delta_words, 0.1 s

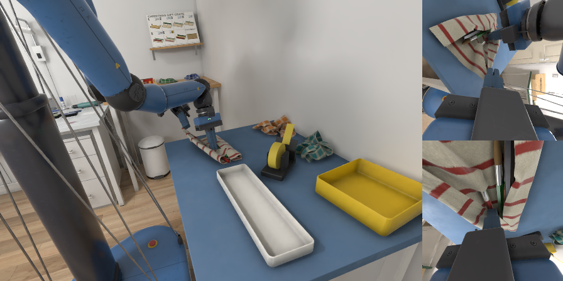R -27 369 737, 14 95 -28, 89 0 45, 0. L -139 315 851, 32 47 -82, -32 -76 -56, 2. Base. Camera 397, -4 42 91, 100 10 0

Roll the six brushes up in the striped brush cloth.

R right 1 down 1 near 3 tipaway 0 open 1 L right 0 tipaway 0 close 2 B500500500
